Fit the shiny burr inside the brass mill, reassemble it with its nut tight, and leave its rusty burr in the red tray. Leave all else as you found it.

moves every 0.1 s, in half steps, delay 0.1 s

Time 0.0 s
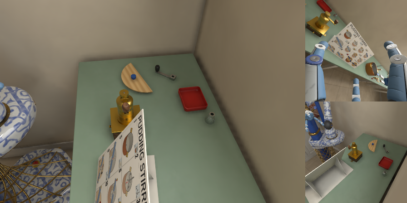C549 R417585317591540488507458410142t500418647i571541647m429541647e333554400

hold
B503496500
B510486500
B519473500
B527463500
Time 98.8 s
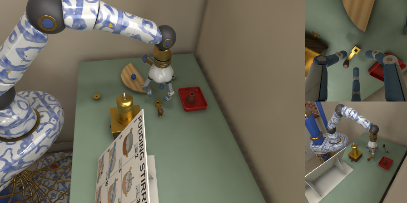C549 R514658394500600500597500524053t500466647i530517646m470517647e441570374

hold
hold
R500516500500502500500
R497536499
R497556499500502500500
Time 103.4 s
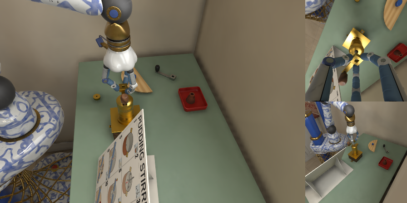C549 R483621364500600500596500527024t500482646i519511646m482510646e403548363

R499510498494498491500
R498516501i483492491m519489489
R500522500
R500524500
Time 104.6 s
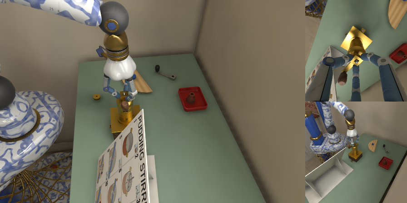C549 R483629364504600498596497527024t500482646i518511646m482510646e402548363

R500510500t500510496i488493495m515493493
Rt500503499i496498499m505497498
Rt500499500i500501500m499500500
Rt500499500i501501500m499500500
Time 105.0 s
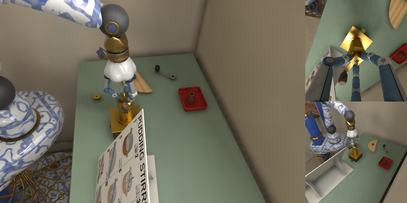C549 R483631364504600498596497527026t500481646i519512646m481510647e403548363

Rt500498500m499501500
Rt500498500i502501500m499501500
Rt500493500i505503500m496503500
Rt500488500i510506500m490507499
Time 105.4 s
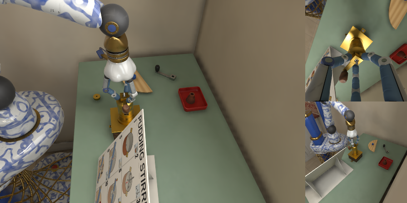C549 R483631364504600498596497527034t500476647i522513646m477512647e403548363

Rt500488500
Rt500491500i506503500m494504499
Rm498502500
R498492501
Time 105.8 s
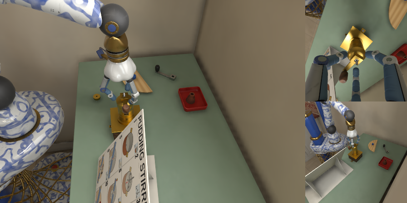C549 R483630364504600498596497527053t500466647i530517646m470517646e403548363

R498478501
R500456500500494500500
R500434500500486500500
R497430503500472500500t500505500i496498500m504498500
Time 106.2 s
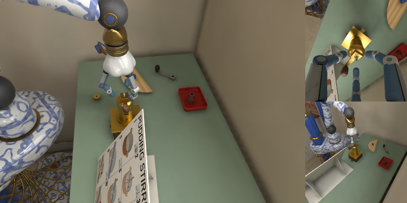C549 R483622364504600498595497532053t500465647i530517646m470518646e401548363

R492440507501452497500
R483458517501438497500t500505500i496498500m504498500
R470478529499434498500t500505500i496498500m504497500
R461494539499432496500i497498500m504497500
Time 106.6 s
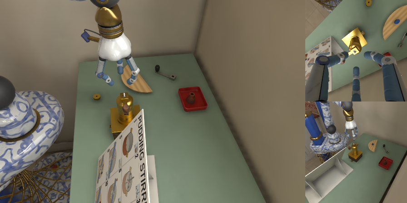C549 R478613369507600501570495572042t500472647i525515646m475515646e395547363

R455502545499432496500t500502500i499499500m502499500
R452504547499434496500t500506498i493495497m508496497
R452506549499434496500t500501500i499499500m502499500
R452506549497434497500t500506498i493496497m507496497
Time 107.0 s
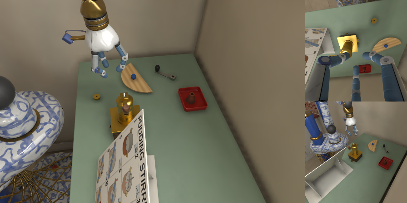C549 R469613377509600503533494594032t500476646i521512645m480512645e384546363

R454508548496434495500t500498501i502501502m498501502
R454510546496434495500
R453514544496432495500m496502502
R457518543496432495500e465502499
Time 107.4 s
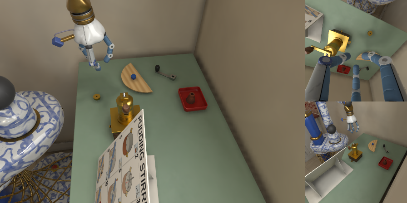C549 R460616387511599504484498599034t500475646i522513647m478513647e376546362

R458526542497434497500
R462536541495434498500
R466544535494434496500
R470558529492434497500
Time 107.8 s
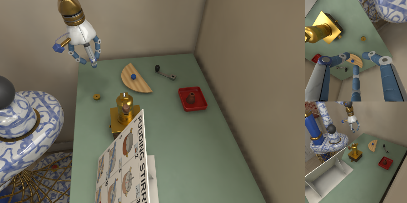C549 R451625396512599506434503575036t500474646i522513647m477513647e371547361

R475576525493434498500
R485594517492438501500
R493612509493442503500
R497614503493450505500
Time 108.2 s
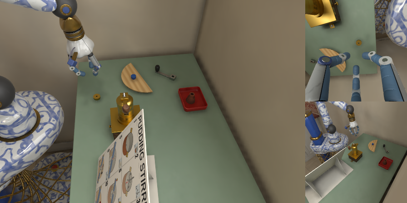C549 R448643399509599505410506544036t500474646i522513647m477513647e378546362

R500606500493456505500
R502584499494464502500
R500556500498476501500
R499528498500488500500
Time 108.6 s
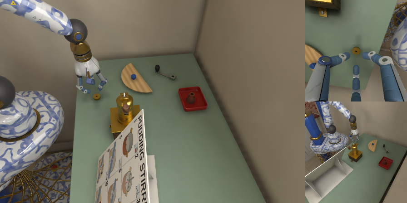C549 R448661399505600503402504518036t500474646i522513647m477513647e391546367

R499510498500496500500
R500502500
hold
hold
R503510501499500503500
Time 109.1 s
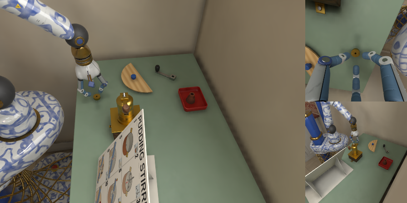C549 R448663399505600503401504516036t500474646i522513647m477513647e392547367

R503522503498500505500
R506538504496500506500
R506546504496500506500t500503500i497499500m503498500
R503538503t500505500i495497500m505497500
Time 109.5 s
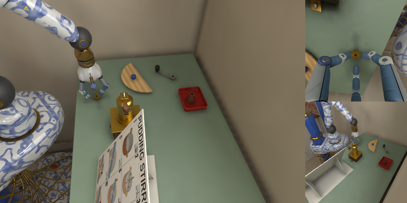C549 R448668400501600501401501516036t500474646i522513647m477513647e401548371

R501524502
R498512501t500505500i495497500m505497500
R500504500t500502500i495497500m505497500
Rt500503499i495497498m505497498
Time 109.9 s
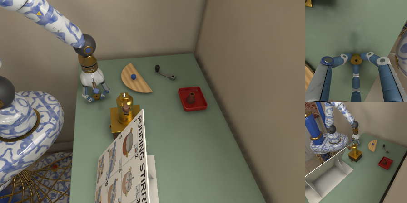C549 R449673400500600500401500516026t500479647i518510648m482510647e404549373

Rt500508496i489494494m511494494
Rt500513494i483490490m517491490
Rt500514493i482490489m518491489
R500500500t500513494m517491491
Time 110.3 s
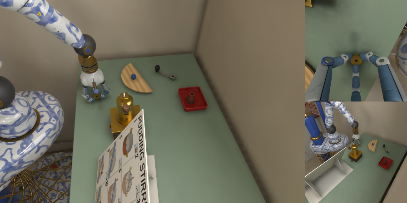C549 R449673400500600500401500516023t500480646i517510647m483509646e404549373

Rm516492491
hold
hold
R500486500
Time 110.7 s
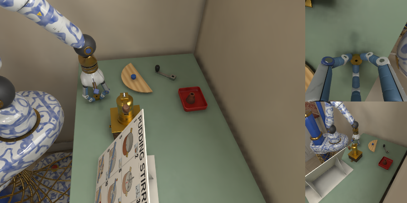C549 R449673400500600500401500516023t500481646i517510646m483509646e404549373

R500470500500502500500
R500450500500504500500
R500432500500508500500
R500406500500512500500
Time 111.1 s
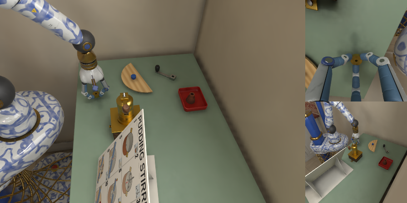C549 R449663400501600500402501519023t500481646i517510646m483509646e396547369

R500390500500514500500
R502382499501516502500
R504380494501518502500
R517384483499520503500
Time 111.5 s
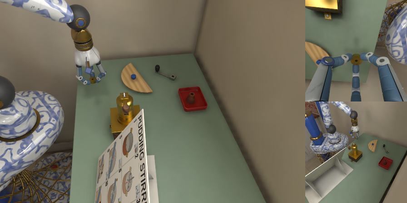C549 R449642400501600501404500529023t500481646i517510646m483509646e383546363

R531390469498520501500
R552412447498522501500m517493491
R567436431500522500500
R579464417500520500500
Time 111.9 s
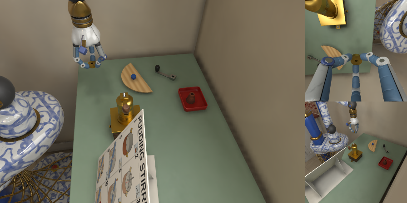C549 R456621392501600500410500543023t500481646i517510646m483509646e383546363

R583484411498518501500
R583496411498518501500
R582500414498518501500
R568506426499514498500
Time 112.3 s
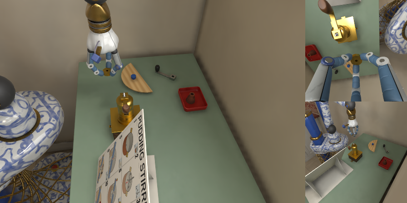C549 R474618374499600501416499555023t500481646i517510646m484509646e396547364

R553512443499512498500
R530518467499508498500
R513520489497506499500
R502514499
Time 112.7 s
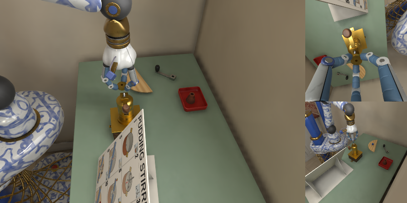C549 R483620364500600501421499561023t500481646i517510646m484509646e403548364

hold
hold
hold
R501506502
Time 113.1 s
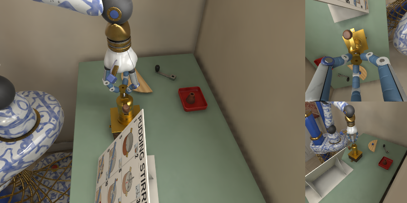C549 R483622364500600500421500562023t500481646i517510646m484509646e403548364

R503514503502498499500
R503516503
R500514500
hold
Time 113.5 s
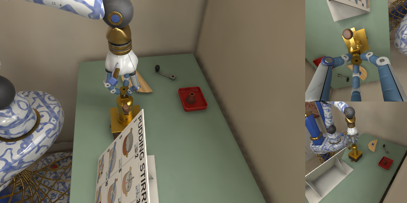C549 R484624364500600501421500561023t500481646i518510646m484509646e404549364

R500506500
hold
hold
R500506500i482489490m516493492
R500512500500504500500
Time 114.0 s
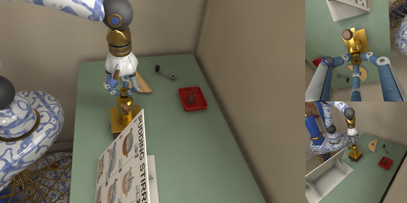C549 R484625364500600501421500561023t500481646i518510646m484509646e404549364

R500510500500526500500
R501502502500552500500
R501500502500582500500
R500502500500604500500
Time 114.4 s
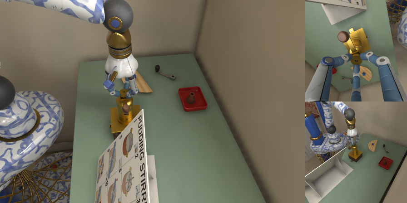C549 R484627364500600500439500580023t500481646i518509646m484510646e404549365

R500502500500616500500i481491490
R500500500500618500500
R500500500500616500500
R500502500502618499500
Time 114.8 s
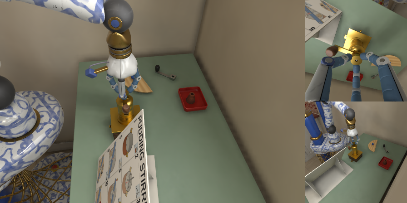C549 R484627364500600500518500598023t500481646i518509646m484510646e404549366

R500502500502618499500
R500500500500618500500
R500500500500620500500
R500502500502618499500
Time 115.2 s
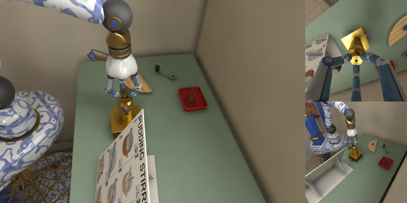C549 R483627364500600500587500550023t500481646i518509646m484510646e404549366

R500502500502618499500
R500500500500616500500
R500500500500618500500t501513494i481492490m515492492
R500502500500620500500
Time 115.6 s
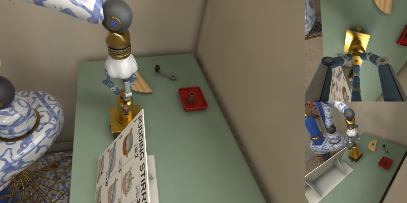C549 R483627364500600500594500467023t500481646i518509646m484510646e404549367

R500502500500620500500e499500496
R500500500500618500500
R500500500499618498500
R501500502499620498500
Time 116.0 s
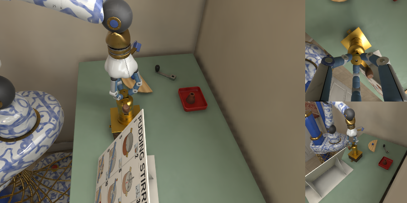C549 R483627364500600500525500403023t500481646i518510646m484509646e404549367

R500500500502618499500
R500500500502618499500
R501500502500618500500
R501500502500614500500
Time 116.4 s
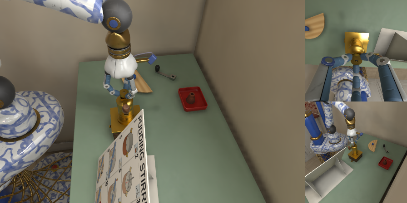C549 R483627364500600500442501418023t500481646i518510646m484510646e404549368

R500500500500594500500
R500500500500568500500t501509496i485493493m512494495
R500500500500536500500t500503499i495498498m504498499
R498500501500508500500t500499500i501500500m499500500
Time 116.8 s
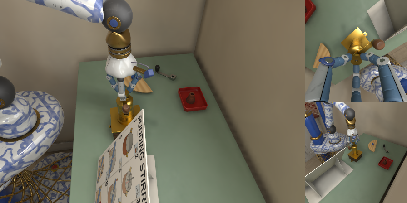C549 R483627364500600500410500457023t500481646i518510646m483510646e404549369

R498502501500496500500t500499500i501501500m499501500
Rt500499500i501501500m498501500
Rt500498500i501501500
R500500500t500497500i502502500m497502500
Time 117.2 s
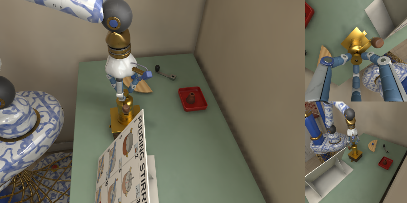C549 R483627364500600500410500456028t500478646i520511647m482511647e404549369

Rt500497499
Rt500498500m497502500
Ri501501500
R500498500500484500500t500499501m498501500
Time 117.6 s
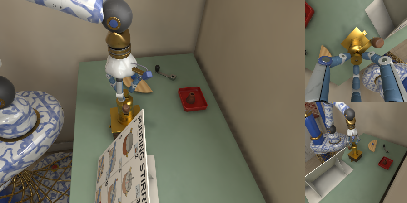C549 R483627364500600500410500456034t500475646i522513647m479513646e404549369

R500498500500460500500
R500500500500430500500t500499500
R500500500500404500500t500499500
R500500500498388501500
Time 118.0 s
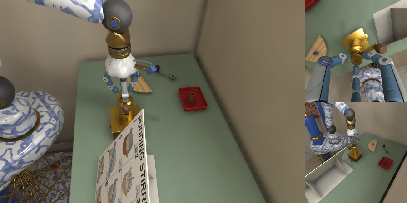C549 R483627365500600501440501420035t500474646i522513647m478513647e404549368

R499498498498384501500
R500498500500382500500
R502500499500382500500
R502500499500384500500
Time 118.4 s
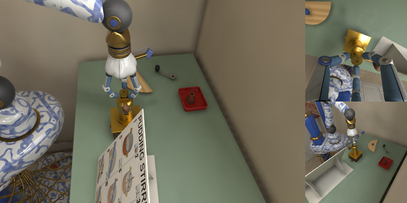C549 R483627364501600500522500402036t500474646i522513647m478513647e404549367

R500500500500384500500
R500498500500384500500
R500498500498384501500
R500500500498382501500
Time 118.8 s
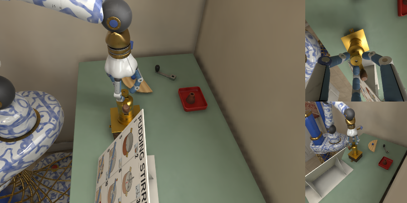C549 R483627364501600500588499453036t500474646i522513647m478513647e404549366

R499500498500384500500
R500500500501382502500
R500500500498384501500
R500500500498384501500
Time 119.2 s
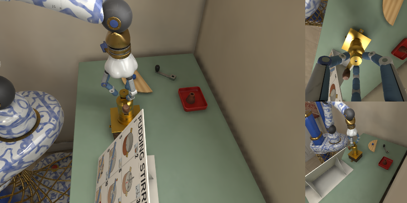C549 R483627364500600500594499535036t500474646i522513647m478513647e404549365

R499498498500382500500
R500498500500382500500
R502500499500384500500
R500500500498382501500
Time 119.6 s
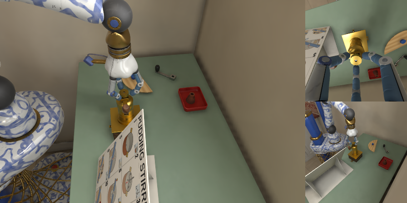C549 R483627364500600501534499594036t500474646i522513647m478513647e404549365

R500500500498384501500
R500498500500384500500
R500498500500384500500i499500500
R500500500500396500500t500505500i495497500m504497500
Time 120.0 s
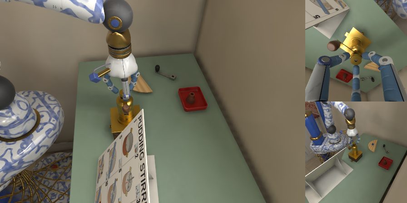C549 R483627364500600500443500582036t500474646i522513647m478513647e404549364

R500500500500418500500
R500500500500450500500
Rt500505500i495497500m504498500
R500500500499496498500t500500501i500499499m504498500
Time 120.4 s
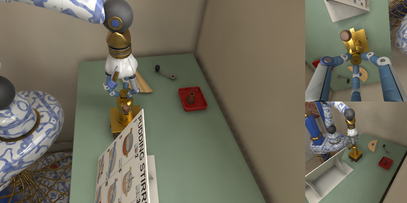C549 R483627364500600500421500561027t500479647i518511647m482510647e404549364

Rt500499500m504498500
R500500500500516500500t500504498i494496497m504497498
R502500499500540500500t500510496i487492495m510494495
R502500499500570500500t500512495i484491493m512493493
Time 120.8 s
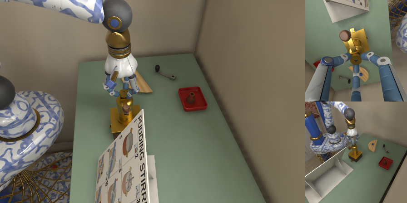C549 R483627364501600500434500576024t500480646i518510647m484511647e404549364

R500500500500598500500
R500500500502612499500t500512495i484491492m512490493
R500500500502616499500t500513494i482490491m513489492
R500500500500618500500t500514494i481490490m515488491
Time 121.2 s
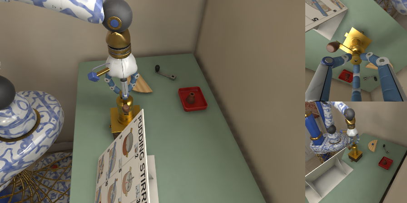C549 R483627364501600500499500600023t500480646i517510647m484510646e404549365

R500500500501618502500
R500500500502620499500t500514493
R500500500502618499500
R500500500500616500500
